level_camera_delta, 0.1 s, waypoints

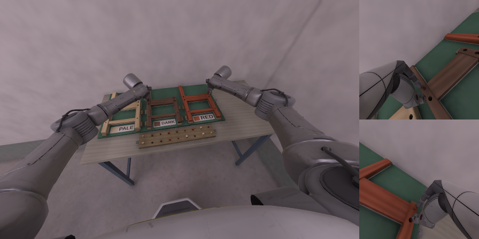R 230 573 766, 0 100 0, -9 0 100, 10, tips 15 32 134, 17 69 135, 6 47 80, -11 43 72. L -239 572 680, 0 100 0, 1 0 -100, 9, tips 16 -32 134, 16 -69 136, 7 -47 80, -11 -44 71. Base. Camera 638, 0 77 64, 100 0 0

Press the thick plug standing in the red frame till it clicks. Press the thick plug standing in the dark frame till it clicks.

R501503500500500500501t500500499i500501500m501500500r500500500 L499502501500500500499t500500500i500500500m499500500r500500500 B500501499
